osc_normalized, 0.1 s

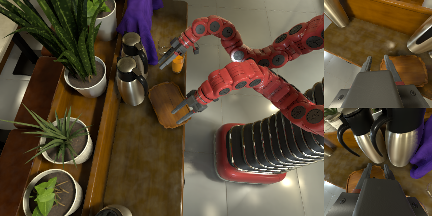R 732 -153 176, 66 39 -64, 20 -92 -35, 36. L 648 110 180, 58 27 -77, 46 -89 4, 38. Camera 697 458 1002, 2 -42 -91, -100 -7 1

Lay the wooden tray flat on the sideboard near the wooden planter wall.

[0.000, 0.005, -0.009, -0.086, -0.004, -0.040, 0.10, -0.027, -0.024, -0.011, 0.010, 0.002, -0.002, 0.10]
